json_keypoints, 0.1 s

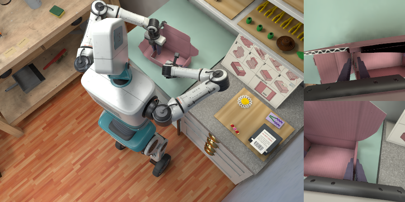R 460 -88 37, 62 0 -79, 0 -100 0, 8. L 465 121 39, 0 0 -100, 0 -100 0, 24. Base. Camera -258 -545 1530, 26 30 -92, 58 -81 -10
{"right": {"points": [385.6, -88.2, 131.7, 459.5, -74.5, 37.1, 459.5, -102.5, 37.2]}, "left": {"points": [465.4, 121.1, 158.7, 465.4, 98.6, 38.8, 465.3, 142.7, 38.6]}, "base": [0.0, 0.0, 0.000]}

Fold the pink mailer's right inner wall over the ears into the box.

{"right": {"points": [385.3, -88.6, 131.7, 459.2, -78.3, 37.2, 459.2, -98.8, 37.1]}, "left": {"points": [465.6, 121.2, 158.8, 465.5, 98.7, 38.9, 465.4, 142.7, 38.7]}}
